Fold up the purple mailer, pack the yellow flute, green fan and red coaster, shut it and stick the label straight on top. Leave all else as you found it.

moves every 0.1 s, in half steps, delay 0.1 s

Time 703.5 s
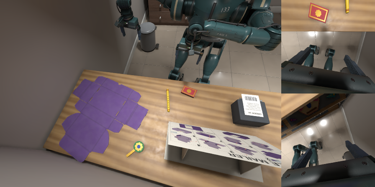C561 R466645435500600500411500546110e481597508 L548650377500600499411500546110e619608359

hold
R500496500 L500496500
R500488500e500488500 L500488500e500488500
R500474500e500474500 L500474500e500474500
R500462500e500462500 L500462500e500462500
R500454500e500456500 L500454500e500456500
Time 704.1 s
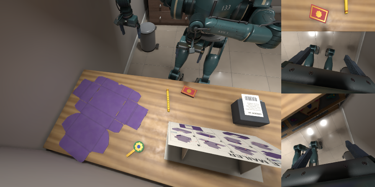C561 R466641435500600500411500546110e481594508 L548646377500600499411500546110e619605359

R500448500e501452498 L500448500e499452502
R500454500e500456500 L500452500e500456500
R500454500e500456500 L500454500e500456500
R500456500e500456500 L500458500e500456500
R500458500e500456500 L500458500e500456500
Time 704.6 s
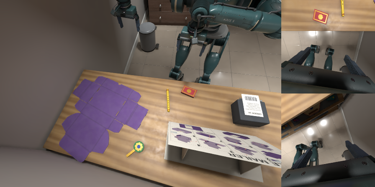C561 R466628435500600500411500546110e481582508 L548633377500600499411500546110e619593360

R500456500e500456500 L500456500e500456500
R500456500e500456500 L500456500e500456500
R500456500e500456500 L500456500e500456500
R500456500e500456500 L500456500e500456500
R500458500e500456500 L500458500e500458500
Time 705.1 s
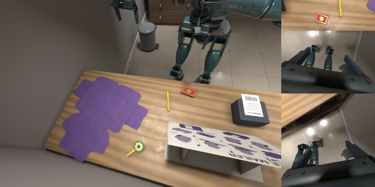C561 R466616435500600500411500546110e481570508 L548621377500600499411500546110e619581360

R500458500e500458500 L500458500e500458500
R500460500e500458500 L500460500e500458500
R500466500e499462502 L500464500e501460498
R500476500e497470501 L500476500e501470498
Re497486501 Le501486498
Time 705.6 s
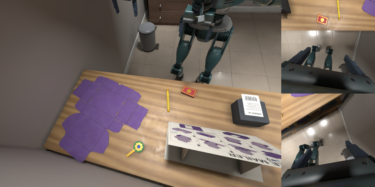C561 R466605435500600500411500546110e481559508 L548611377500600499411500546110e619569360

hold
hold
hold
hold
B500499502
B502496507
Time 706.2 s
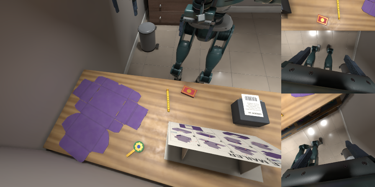C561 R466605435500600500411500546110e481557508 L548610377500600499411500546110e619568359

B504491515
B506486524
B508481533
B510477540
B511474547
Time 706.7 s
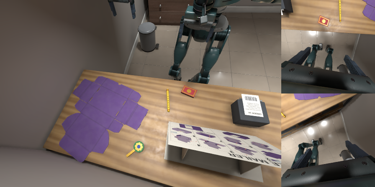C561 R462605426500600500408500540110e472557500 L548610374500600499408500540110e621568361

B513471552
B514468557
B515466561
B516464563
B517464564
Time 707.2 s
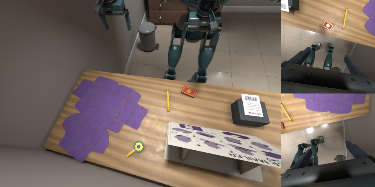C561 R455605398500600500402500520110e450557473 L550610365500600499402500520110e624568367

B517464564
B516465563
B515466561
B514468557
B513470552
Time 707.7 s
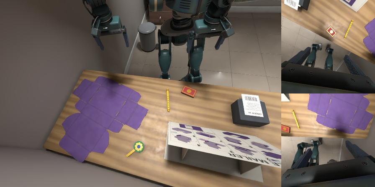C561 R454605365500600500400500497110e432557436 L554610355500600499400500497110e625568374

B512473547
B510478540
B508482533
B505486525
B503491516
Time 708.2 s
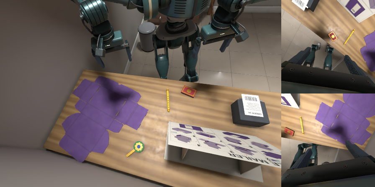C561 R459605342500600500402500480110e424557408 L558610348500600500402500480110e625568380

B502496507
hold
hold
hold
hold
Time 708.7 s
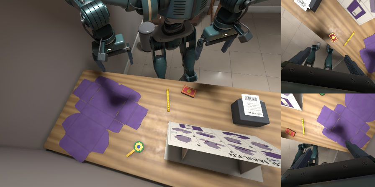C561 R460605338500600500403500477110e423557403 L559610348500600500403500477110e625568381

hold
hold
R498500499
R490502493496502499500
R479506485494506498500
R467510477489510498500
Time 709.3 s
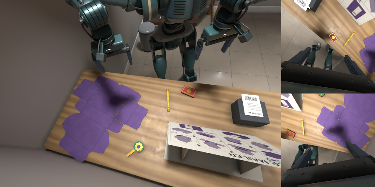C561 R458605337500600498402500478110e423558404 L559610348500600499403500477110e625568381

R457514470485514497500e480546508
R447522464483518496500e477564506
R442530457482520495500e479572502
R437538454481522496500e483578500
R438548450481524496500e487590498
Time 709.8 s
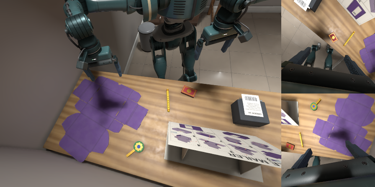C561 R445611328503599484400502493110e418571405 L559610348500600499403500477110e625568381

R441558447482524497500
R449568443484524499500e504598481
R462574442484522499500e514604473
R480578438487520498500e526606467
R494580435488518499500e537598457
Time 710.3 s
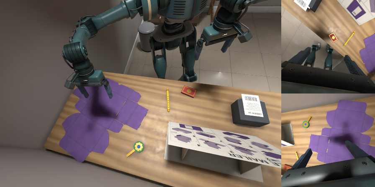C561 R433628313500595468401505513110e418597401 L559610348500600499403500477110e625568381

R512578433490516500500e546590454
R528572434491514503500e554582450
R543562435492510504500e560570449
R556552437492506504500e562558448
R561540440493504507500e563546451
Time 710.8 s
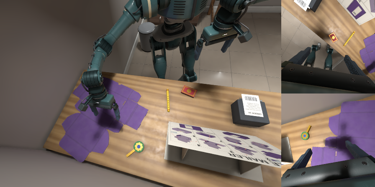C561 R440647295495592461403505525110e431620388 L559610348501600499403500477110e625568380

R564528447493502507500e562536456
R561518454494500505500e556526461
R553512461494500505500e549520468
R545508470494498505500e539514476
R535502478e529508483
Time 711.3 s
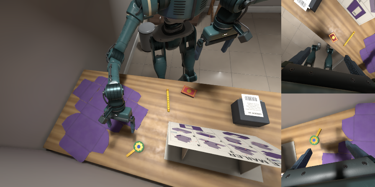C561 R455653283490589456403501525110e446629377 L559610348501600499403500477110e625568381

R518500488499500502500
R508500496499500502500
hold
hold
hold
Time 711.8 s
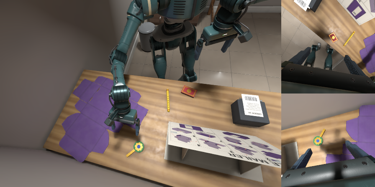C561 R460653280488588454403500524110e451630375 L559610348500600499403500477110e625568380

R520520470501500498477 L474534489490506500460
R542540439 L445570477482512502460
R555550424 L433586471477514501460
R550544430 L436582470476514500460
R534526458 L436580473476516500460
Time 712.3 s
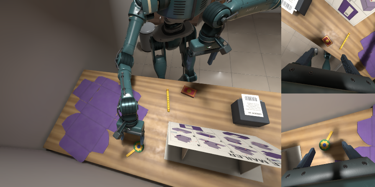C561 R468661268489589455403500524087e460629367 L549624342500599486401498485083e620573378

L434580472476516500465e452530489
L434582472476514500500
R500500500 L434580472477514499500
L434580472477514499500
L434580472475514497500
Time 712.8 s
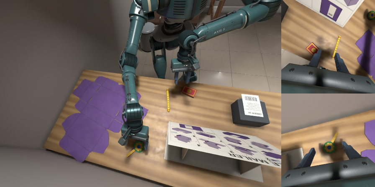C561 R471663264489588455403500524087e466627363 L531646335498594466400498499044e605582374

L433582473480512498500e426544505
L438574477484508499500
L463544484
L487516494
hold
